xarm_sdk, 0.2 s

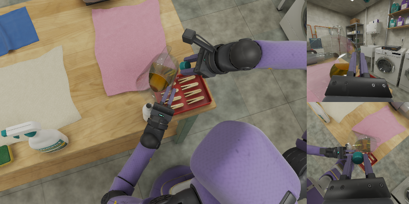R 377 -14 355, 41 49 -77, 82 -56 9, 26. L 376 23 205, 69 -61 40, -62 -78 -13, 8. Camera 96 175 994, 31 -11 -94, -31 -95 0
right.set_servo_cartesian([377.1, -13.8, 354.6, 173.4, -39.2, 60.0])
right.set_gripper_position(328)
left.set_servo_cartesian([376.2, 22.6, 205.3, -17.9, -65.5, 157.8])
left.set_gripper_position(97)

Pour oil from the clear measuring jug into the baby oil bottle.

right.set_gripper_position(5)
left.set_servo_cartesian([375.8, 23.1, 206.0, -18.1, -64.7, 158.0])
left.set_gripper_position(0)
